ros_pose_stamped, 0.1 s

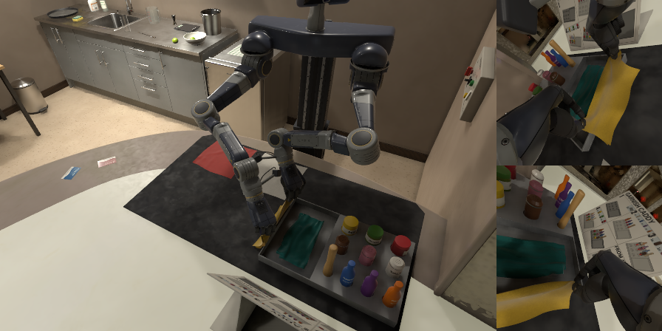R 589 16 97, 1 1 -100, 66 75 1, 0, tips 15 38 123, 17 53 124, 7 45 63, -10 43 56, -22 42 51. L 415 41 96, 1 2 -100, -69 -73 -2, 0, tips 13 -37 124, 17 -51 124, 7 -45 63, -10 -43 56, -22 -42 51. Base. Camera 1193 233 989, -67 -31 -67, -38 92 -4
right_pose: {position: {x: 0.5889, y: 0.0156, z: 0.0972}, orientation: {x: 0.352, y: 0.936, z: 0.007, w: 0.003}}
right_gripper: {position: 0.0000}
right_thumb: {thumb_x: 0.0150, thumb_y: 0.0383, thumb_z: 0.1233}
right_index: {index_x: 0.0167, index_y: 0.0526, index_z: 0.1240}
right_middle: {middle_x: 0.0066, middle_y: 0.0446, middle_z: 0.0628}
right_ring: {ring_x: -0.0102, ring_y: 0.0429, ring_z: 0.0562}
right_little: {little_x: -0.0222, little_y: 0.0416, little_z: 0.0508}
left_pose: {position: {x: 0.4150, y: 0.0413, z: 0.0962}, orientation: {x: -0.929, y: 0.369, z: -0.002, w: 0.010}}
left_gripper: {position: 0.0000}
left_thumb: {thumb_x: 0.0131, thumb_y: -0.0373, thumb_z: 0.1237}
left_index: {index_x: 0.0171, index_y: -0.0512, index_z: 0.1243}
left_middle: {middle_x: 0.0066, middle_y: -0.0448, middle_z: 0.0629}
left_ring: {ring_x: -0.0100, ring_y: -0.0428, ring_z: 0.0559}
left_little: {little_x: -0.0223, little_y: -0.0417, little_z: 0.0510}
base: {forward: 0.0000, left: 0.0000, turn_left: 0.000}

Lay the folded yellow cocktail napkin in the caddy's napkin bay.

right_pose: {position: {x: 0.5919, y: 0.0343, z: 0.0899}, orientation: {x: 0.352, y: 0.936, z: 0.008, w: 0.004}}
right_thumb: {thumb_x: 0.0155, thumb_y: 0.0438, thumb_z: 0.1214}
right_index: {index_x: 0.0168, index_y: 0.0488, index_z: 0.1225}
right_middle: {middle_x: 0.0066, middle_y: 0.0446, middle_z: 0.0627}
right_ring: {ring_x: -0.0104, ring_y: 0.0428, ring_z: 0.0563}
right_little: {little_x: -0.0219, little_y: 0.0415, little_z: 0.0507}
left_pose: {position: {x: 0.4176, y: 0.0596, z: 0.0893}, orientation: {x: -0.930, y: 0.368, z: -0.002, w: 0.011}}
left_thumb: {thumb_x: 0.0160, thumb_y: -0.0435, thumb_z: 0.1221}
left_index: {index_x: 0.0178, index_y: -0.0461, index_z: 0.1223}
left_middle: {middle_x: 0.0066, middle_y: -0.0452, middle_z: 0.0633}
left_ring: {ring_x: -0.0101, ring_y: -0.0429, ring_z: 0.0564}
left_little: {little_x: -0.0217, little_y: -0.0418, little_z: 0.0516}
base: {forward: 0.0001, left: 0.0000, turn_left: 0.000}
